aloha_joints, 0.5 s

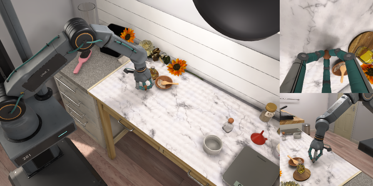R joints -77 54 81 -8 40 -25, 195 621 29, 2 19 -98, 0 98 19, 16, tips 0 -14 145, 15 8 146, -14 9 146. Torso joints 506. Camera 872 -20 1002, -50 45 -74, 67 74 0
[-1.348, 0.941, 1.412, -0.140, 0.695, -0.431, 0.11, 0.000, -0.014, 0.145, 0.015, 0.008, 0.146, -0.014, 0.009, 0.146, 0.506]

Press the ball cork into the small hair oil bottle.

[-1.366, 0.891, 1.314, -0.196, 0.870, -0.453, 0.20, 0.000, 0.015, 0.125, -0.023, -0.013, 0.113, 0.022, -0.013, 0.113, 0.506]
